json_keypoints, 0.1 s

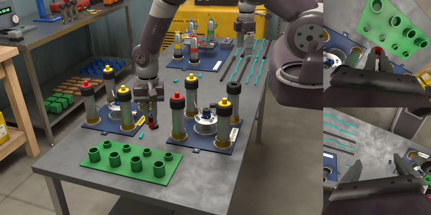R 286 -375 231, 0 0 -100, -49 87 0, 92. L 498 142 147, 1 0 -100, 93 37 1, 14. Base. Camera 98 947 681, 36 -80 -48, -92 -38 -6
{"right": {"points": [286.4, -374.4, 351.4, 313.8, -423.3, 231.5, 258.8, -326.1, 231.2]}, "left": {"points": [496.8, 141.9, 267.2, 514.3, 148.4, 147.4, 482.5, 135.7, 147.0]}, "base": [0.0, 0.0, 0.000]}

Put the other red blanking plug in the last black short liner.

{"right": {"points": [286.5, -374.4, 351.4, 314.1, -423.3, 231.6, 259.1, -326.2, 231.2]}, "left": {"points": [478.5, 117.9, 312.4, 492.0, 123.0, 192.4, 465.9, 112.6, 192.3]}, "base": [-0.1, 0.0, 0.000]}
